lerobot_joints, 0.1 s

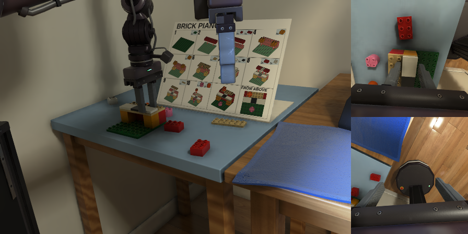R joints 4 -3 -42 99 2 -104 40, 373 45 1008, 0 0 -100, 0 -100 0, 110. L joints 17 79 -94 102 -14 -22 -115, 153 403 828, 0 0 -100, -52 -86 0, 38. Torso joints 944. Base. Camera 360 -494 1129, -13 93 -35, 99 11 -9
{"right_j1.pos": 4.4, "right_j2.pos": -3.4, "right_j3.pos": -42.0, "right_j4.pos": 98.9, "right_j5.pos": 1.6, "right_j6.pos": -104.4, "right_j7.pos": 40.5, "right_grip.pos": 100, "left_j1.pos": 17.0, "left_j2.pos": 79.4, "left_j3.pos": -93.6, "left_j4.pos": 101.6, "left_j5.pos": -14.3, "left_j6.pos": -21.6, "left_j7.pos": -115.1, "left_grip.pos": 34, "t1.pos": 943.6, "forward.pos": 0.0, "left.pos": 0.0, "turn_left.pos": 0.0}

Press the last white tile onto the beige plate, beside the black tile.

{"right_j1.pos": 4.4, "right_j2.pos": -3.4, "right_j3.pos": -42.0, "right_j4.pos": 98.8, "right_j5.pos": 1.6, "right_j6.pos": -104.4, "right_j7.pos": 40.5, "right_grip.pos": 100, "left_j1.pos": 17.1, "left_j2.pos": 79.4, "left_j3.pos": -93.6, "left_j4.pos": 101.6, "left_j5.pos": -14.4, "left_j6.pos": -21.6, "left_j7.pos": -115.1, "left_grip.pos": 41, "t1.pos": 943.7, "forward.pos": 0.0, "left.pos": 0.0, "turn_left.pos": 0.0}
